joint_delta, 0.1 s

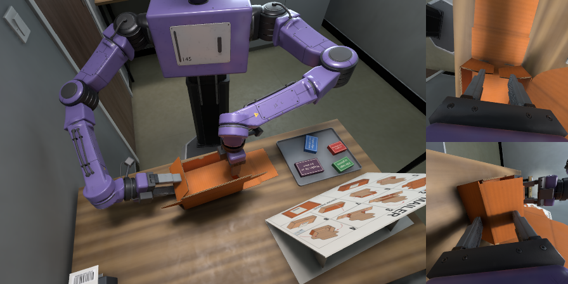R joints 67 41 99 67 -12 -90 20, 541 -116 926, -26 85 -45, -13 43 89, 65. L joints 90 33 81 101 -63 -97 24, 477 81 919, 0 0 -100, 96 27 1, 50. Torso joints 771. Base. Camera 839 37 1579, -57 -2 -82, 3 100 -5

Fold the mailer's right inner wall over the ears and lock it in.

R500496501491504496498500 L492497497493493506494501 B500500500
